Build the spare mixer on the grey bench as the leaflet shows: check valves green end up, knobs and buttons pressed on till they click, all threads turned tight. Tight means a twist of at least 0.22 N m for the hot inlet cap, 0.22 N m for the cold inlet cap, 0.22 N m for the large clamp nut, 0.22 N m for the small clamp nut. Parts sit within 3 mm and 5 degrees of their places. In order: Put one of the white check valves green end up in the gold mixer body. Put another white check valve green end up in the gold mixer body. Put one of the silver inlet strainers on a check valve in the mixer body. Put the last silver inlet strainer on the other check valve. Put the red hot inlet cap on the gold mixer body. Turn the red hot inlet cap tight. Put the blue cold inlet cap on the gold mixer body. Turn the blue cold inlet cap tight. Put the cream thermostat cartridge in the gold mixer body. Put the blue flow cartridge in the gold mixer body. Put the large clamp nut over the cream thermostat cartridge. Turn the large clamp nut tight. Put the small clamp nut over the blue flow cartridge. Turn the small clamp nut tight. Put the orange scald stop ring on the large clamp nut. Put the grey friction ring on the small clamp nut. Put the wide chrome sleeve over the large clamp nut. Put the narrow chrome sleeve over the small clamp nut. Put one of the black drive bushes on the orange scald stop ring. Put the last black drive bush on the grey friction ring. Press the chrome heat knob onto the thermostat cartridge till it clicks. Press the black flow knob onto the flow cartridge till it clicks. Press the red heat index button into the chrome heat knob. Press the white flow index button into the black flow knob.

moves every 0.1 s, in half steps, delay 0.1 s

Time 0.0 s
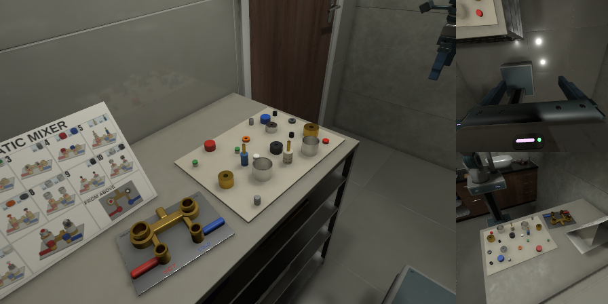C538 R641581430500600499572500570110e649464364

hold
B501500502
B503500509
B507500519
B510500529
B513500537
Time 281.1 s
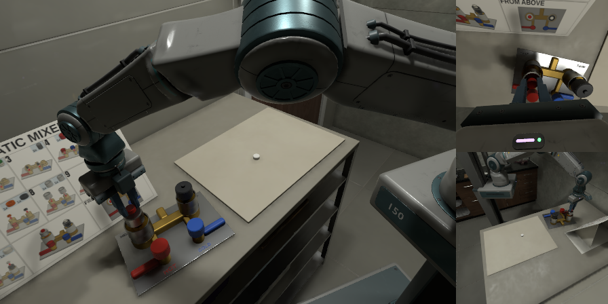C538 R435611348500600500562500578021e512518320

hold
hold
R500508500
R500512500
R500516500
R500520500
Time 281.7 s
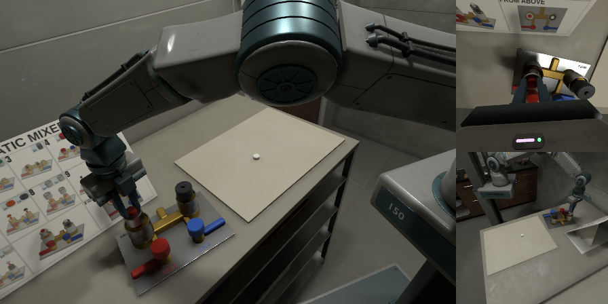C538 R435613348500600500562500579021e511519320

R500520500
hold
hold
R500514500
R500508500
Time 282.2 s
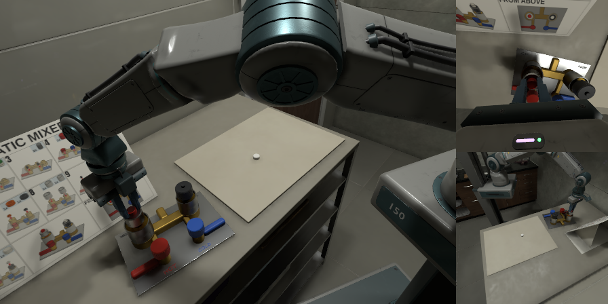C538 R435613348500600501562500578021e511519320

R500502500
R500496500
R500494500
hold
hold
R500494500498500501513
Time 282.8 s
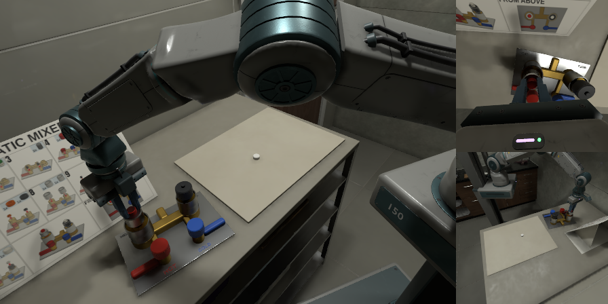C538 R435613348500600501562499578021e512519320

hold
hold
hold
R500494500
R503478501
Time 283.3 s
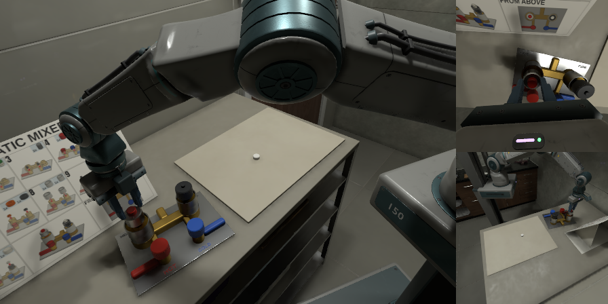C538 R435612348500600500562500578034e512518320

R512462512
R530452526e518456496
R551460547e523446502
R569480562
R580502575
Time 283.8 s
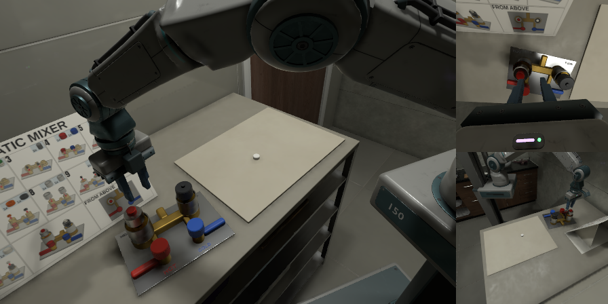C538 R443603355500600500562500578034e515509320

R581516577
R581522577502500499503
R582524574
R583522576
R581522577
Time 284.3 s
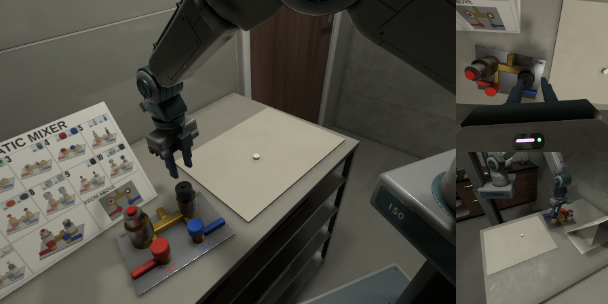C538 R464607375500600500562500578037e521499328

R581524577
R580524575
R580522575
R580522575
R580524575e514500553
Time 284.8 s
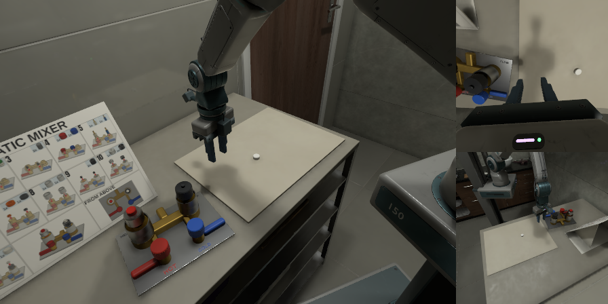C538 R485613395500600500562500578037e526495342

R580524575
R576526572
R571530566500502500500
R560536556
R548540546
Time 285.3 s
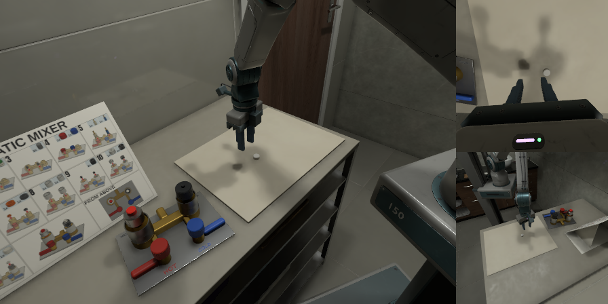C538 R505620413500600500563500578037e531496357

R535544532
R521546521
R509540509
R503526501
R500510500
